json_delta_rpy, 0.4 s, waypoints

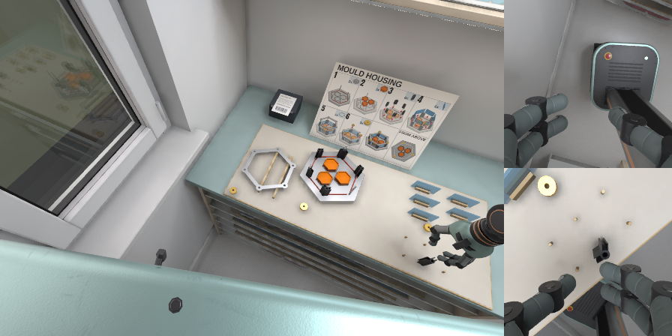R 349 -491 129, 0 0 -100, -83 -56 0, 23, tips 0 -20 146, 12 19 147, -12 20 147. L 131 239 107, 0 0 -100, 0 -100 0, 38, tips 0 28 146, 12 -27 147, -12 -27 147. Base. Camera 117 8 826, 51 8 -86, 15 -99 0

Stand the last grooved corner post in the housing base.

{"right": {"position": {"x": -14.5, "y": -19.7, "z": -41.2}, "rotation": {"roll": 0.2, "pitch": 0.1, "yaw": -14.2}, "thumb": {"thumb_x": 0.0, "thumb_y": -0.2, "thumb_z": 0.1}, "index": {"index_x": 0.0, "index_y": -0.1, "index_z": 0.3}, "middle": {"middle_x": 0.0, "middle_y": -0.1, "middle_z": 0.0}}, "left": {"position": {"x": 0.2, "y": 0.2, "z": 0.0}, "thumb": {"thumb_x": 0.0, "thumb_y": -0.3, "thumb_z": -0.1}, "index": {"index_x": 0.0, "index_y": 0.2, "index_z": 0.4}, "middle": {"middle_x": 0.0, "middle_y": 0.2, "middle_z": 0.4}}, "base": {"forward": -0.1, "left": 0.1, "turn_left": 0.0}}
